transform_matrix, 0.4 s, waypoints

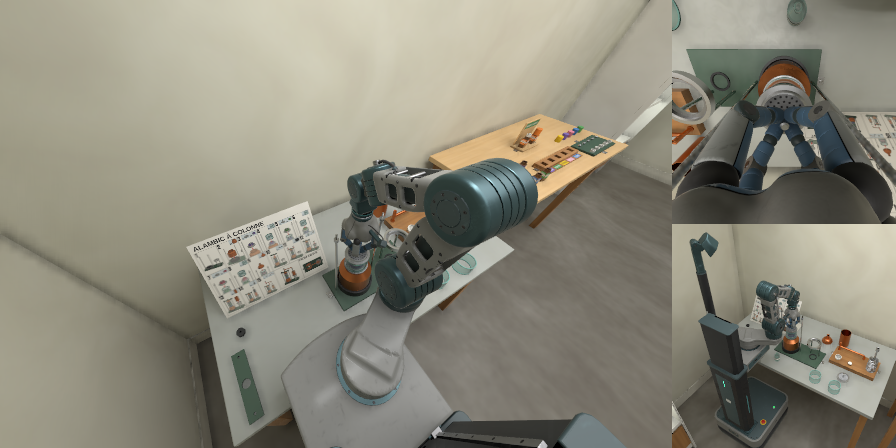R 344 -162 229, 0 0 -100, 71 71 0, 5, tips 0 -12 156, 13 0 157, 0 12 157, -11 0 157. Base. Camera 7 123 838, 57 -34 -75, -51 -86 0
matrix: -0.705 0.709 -0.001 0.344 0.709 0.705 0.001 -0.162 0.001 0.000 -1.000 0.229; gripper: 0.005; thumb: 0.000 -0.012 0.156; index: 0.013 0.000 0.157; middle: 0.000 0.012 0.157; ring: -0.011 0.000 0.157
base: 0.000 0.000 0.000

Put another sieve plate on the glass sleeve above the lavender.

matrix: -0.705 0.709 0.000 0.344 0.709 0.705 0.001 -0.161 0.001 0.001 -1.000 0.222; gripper: 0.000; thumb: 0.000 0.014 0.138; index: -0.027 0.000 0.122; middle: 0.000 -0.028 0.122; ring: 0.030 0.000 0.121
